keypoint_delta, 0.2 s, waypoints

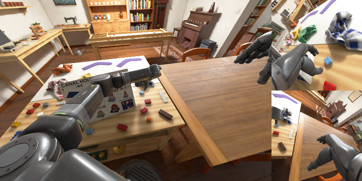R 354 159 250, 0 100 0, 25 0 97, 96, tips 15 -12 123, 21 106 124, 4 106 125, -13 107 122, -28 104 102. L 34 500 542, 0 100 0, 76 0 -65, 54, tips 15 -13 124, 24 -81 125, 7 -81 125, -10 -40 66, -21 -39 59. Base. Head 25 42. Camera 593, -2 70 71, 100 2 0

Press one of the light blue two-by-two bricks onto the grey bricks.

R500500501 L501524510500501509498500492t500500500i500500500m500500500r500500500l500500500 B500500500
